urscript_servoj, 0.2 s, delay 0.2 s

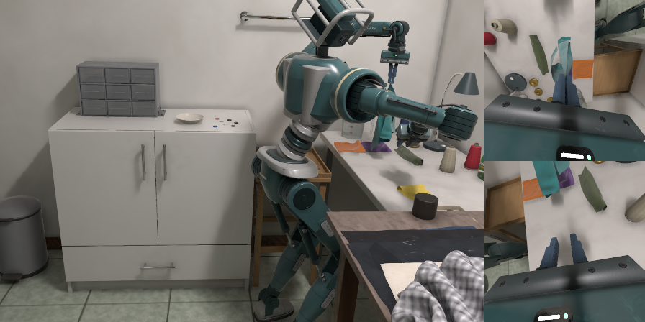R joints 83 72 -102 135 79 -31 -6, 360 -116 901, 27 69 -67, 93 -37 0, 24. L joints 127 26 -103 93 -57 93 115, 428 87 1108, 0 0 -100, -77 63 0, 1. Torso joints 348. Base. Camera -842 -1400 1416, 36 87 -35, 93 -37 4
servoj([1.4496, 1.2530, -1.7788, 2.3648, 1.3835, -0.5450, -0.0978]) # right
rq_move(200) # right
servoj([2.2090, 0.4594, -1.7899, 1.6297, -1.0011, 1.6249, 2.0071]) # left
rq_move(252) # left
set_torso([0.348])
set_base([0.000, 0.000, 0.0000])

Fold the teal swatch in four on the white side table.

servoj([2.2324, 0.4493, -1.8249, 1.6265, -0.9789, 1.6025, 2.2348]) # left
rq_move(255) # left
